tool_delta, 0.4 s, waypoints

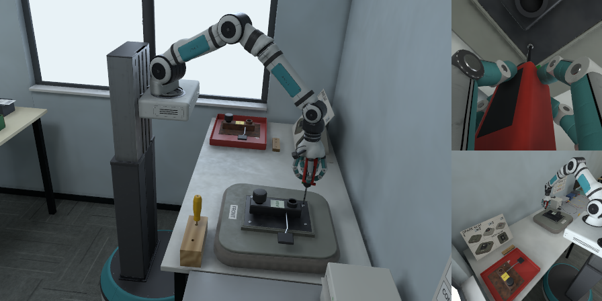R 346 728 1255, 5 100 -4, 16 3 99, 36, tips 0 -29 145, 25 -6 145, 7 22 143, -15 21 145, -26 -8 146. Base. Camera 948, 2 45 89, 100 -5 0

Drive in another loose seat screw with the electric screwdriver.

R502501509500501500486t501530482i461510472m486468474r524468471l539512471 B500500500
